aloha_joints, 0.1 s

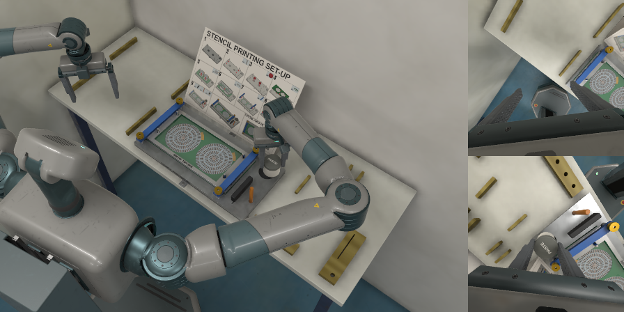R joints 97 49 -99 108 -87 86 26, 584 -278 96, 0 -1 -100, -52 85 -1, 58. L joints 107 62 -91 122 -75 98 -83, 483 324 208, 0 0 -100, 57 -82 0, 128. Torso joints 682. Base. Camera -203 -545 1339, 50 26 -83, 46 -89 0
[1.869, 1.075, -1.580, 2.134, -1.317, 1.707, -1.454, 1.00, 1.696, 0.863, -1.720, 1.878, -1.517, 1.496, 0.460, 0.45, 0.682, 0.000, 0.000, 0.000]

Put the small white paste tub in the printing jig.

[1.869, 1.076, -1.580, 2.135, -1.316, 1.706, -1.453, 1.00, 1.662, 0.826, -1.725, 1.865, -1.545, 1.463, 0.481, 0.39, 0.682, 0.000, 0.000, 0.000]
